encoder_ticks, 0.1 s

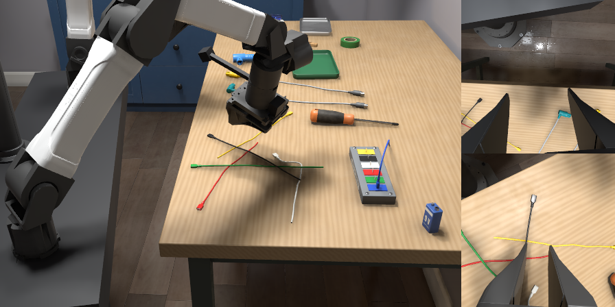R joints 31 45 72 55 67 77, 412 35 879, -8 41 -91, 71 66 23, 28. L joints 4 5 97 84 90 1, 285 286 992, -11 2 -99, 5 100 1, 75. Camera 283 -933 1369, 10 85 -51, 99 -13 -2
2399,2558,2863,2674,2808,2925,28,2091,2105,3152,3005,3077,2059,75

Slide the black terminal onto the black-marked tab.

2434,2638,2785,2727,2736,3026,28,2091,2105,3152,3005,3077,2059,75
